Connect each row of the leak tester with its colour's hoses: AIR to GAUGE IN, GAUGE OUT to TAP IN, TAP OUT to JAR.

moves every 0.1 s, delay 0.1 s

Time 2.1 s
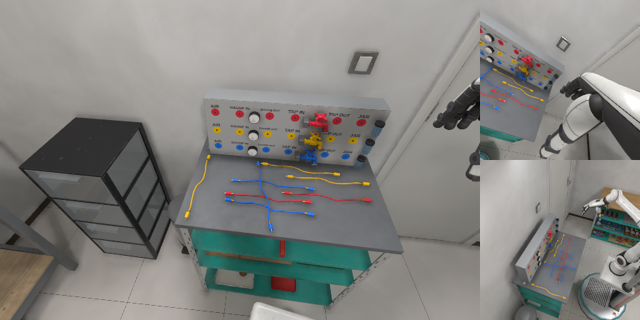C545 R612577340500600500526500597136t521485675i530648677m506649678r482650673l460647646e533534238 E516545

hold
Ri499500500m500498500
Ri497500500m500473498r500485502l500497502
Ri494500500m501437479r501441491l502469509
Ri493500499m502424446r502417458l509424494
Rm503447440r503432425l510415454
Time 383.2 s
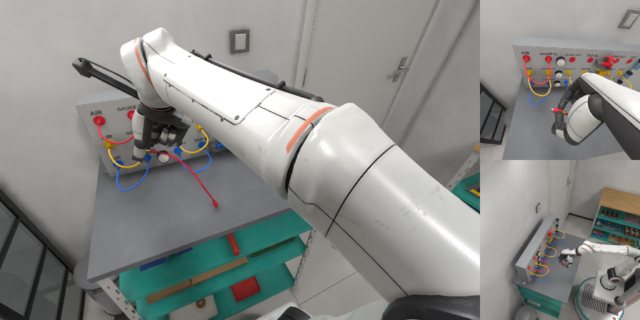C539 R439582364459591494512511599000t525551654i526579656m509564589r485561580l469560572e535537258 E477538

R516469514506525499500
R519481516506524500500
R523492519506525500500
R527501523505525499500
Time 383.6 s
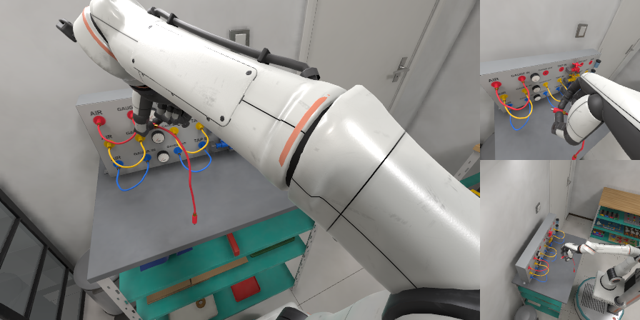C539 R447572372461590518548503588000t525551654i526579656m509564589r485561580l469560572e535537260 E477538

R531505527504525497500
R532507529504525496500
R533509532505526495500
R529510535506525493500
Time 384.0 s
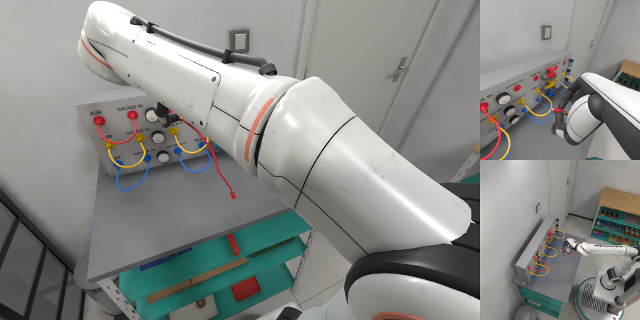C539 R461575386475590536576496564000t525551654i526579656m509564589r485561580l469560572e529535266 E477538

R524511539507523491500
R515515545509520487500t502513494
R504519552510515483500
R494522555510508482500
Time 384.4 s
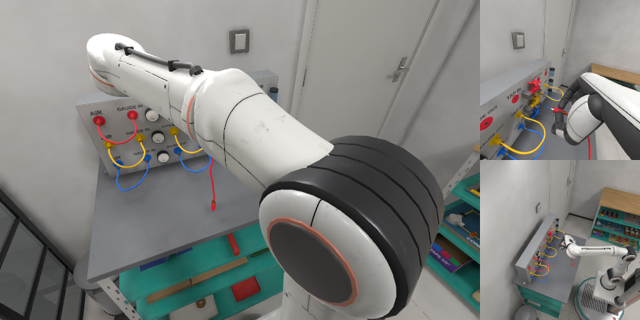C539 R469580406502586551589475539000t525552654i526579656m509564589r485561580l469560572e513536282 E477538

R489524553509503482500
R488522546507499484500
R488518538506498487500
R491513529505497490500
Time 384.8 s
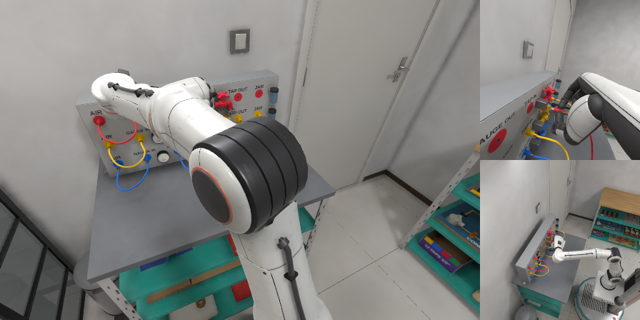C539 R466589426522578559581452534000t525552654i526579656m509564589r485561580l469560572e498543298 E477538

R494510520504498493500
R498505511503498495500
R499503505t502511495i502489495
Rt502510496i502491496
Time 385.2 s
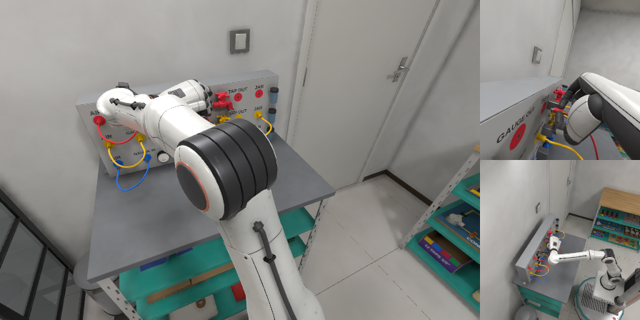C539 R464591432526573563576444533000t525551654i526579657m509564589r485561580l469560572e494545302 E477538

R501500500t501505497i501494497r500501499
Ri501494497
hold
hold
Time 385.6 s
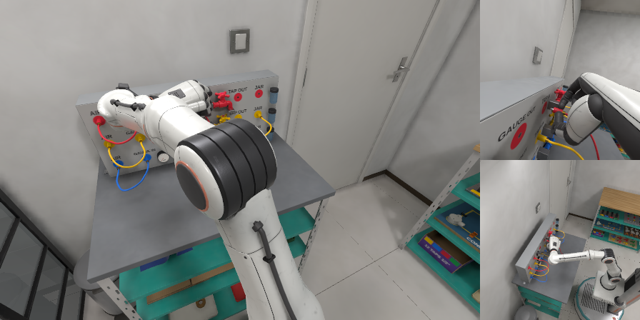C539 R464591433526573563576444534000t526551654i526579657m509564589r486562579l469560572e494545302 E477538

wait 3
R502499499
hold
hold
R501499499
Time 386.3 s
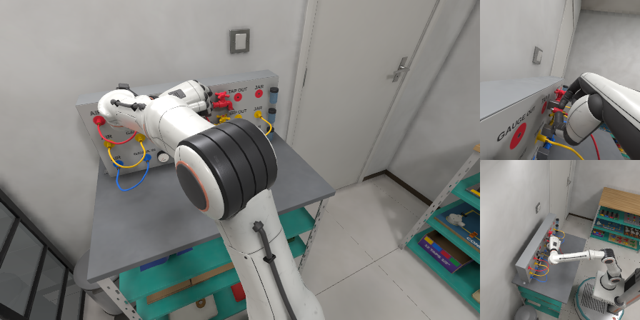C539 R464592432526573563576444534000t526551654i526579657m509564589r486562579l469560572e495545302 E477538

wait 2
R498499504499502500500t501507497i501493496m500500501r500500501
R496500509498503499500t501511495i502489494l500499501
R496501509t501512495
R499500506500500500500t502515493i503486492
